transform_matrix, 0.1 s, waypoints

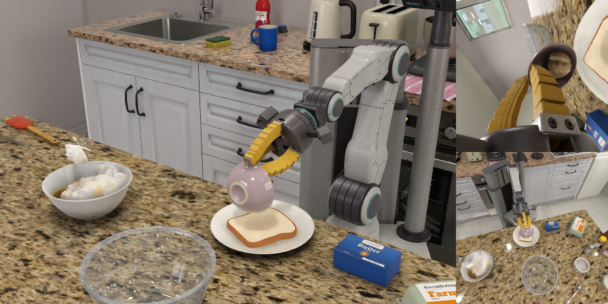R 396 -220 152, 81 -53 -23, -20 12 -97, 9. Camera 1307 -122 601, -90 -14 -41, -14 99 -2
matrix: -0.547 -0.196 0.814 0.396 -0.837 0.124 -0.533 -0.220 0.003 -0.973 -0.232 0.152; gripper: 0.009

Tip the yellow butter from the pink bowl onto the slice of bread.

matrix: -0.547 -0.011 0.837 0.380 -0.837 0.003 -0.547 -0.209 0.003 -1.000 -0.011 0.153; gripper: 0.003
